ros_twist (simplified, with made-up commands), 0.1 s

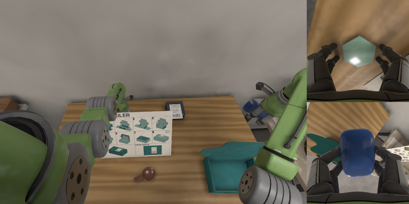R 542 -292 1171, 25 -3 -97, 81 -54 23, 62, tips 19 -41 147, 18 37 147, -18 29 147, -18 -27 146. L 569 396 794, 1 1 -100, -56 -83 -1, 102, tips 19 59 147, 18 -59 147, -18 -59 147, -18 58 146. Base. Camera 104 23 1674, 57 19 -80, 31 -95 0

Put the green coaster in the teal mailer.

right_twist: {linear: {x: -0.001, y: -0.003, z: -0.001}, angular: {x: 0.00, y: 0.00, z: 0.00}}
right_gripper: {position: 0.046}
right_thumb: {thumb_x: 0.000, thumb_y: 0.043, thumb_z: -0.009}
right_index: {index_x: 0.000, index_y: -0.030, index_z: -0.010}
right_middle: {middle_x: 0.000, middle_y: -0.030, middle_z: -0.010}
right_ring: {ring_x: 0.000, ring_y: 0.035, ring_z: -0.011}
left_twist: {linear: {x: 0.000, y: 0.000, z: 0.000}, angular: {x: 0.00, y: 0.00, z: 0.00}}
left_gripper: {position: 0.097}
left_thumb: {thumb_x: 0.000, thumb_y: -0.062, thumb_z: 0.001}
left_index: {index_x: 0.000, index_y: 0.028, index_z: 0.008}
left_middle: {middle_x: 0.000, middle_y: 0.029, middle_z: 0.009}
left_ring: {ring_x: 0.000, ring_y: -0.045, ring_z: 0.009}
cmd_vel: {linear: {x: 0.000, y: 0.000}, angular: {z: 0.00}}
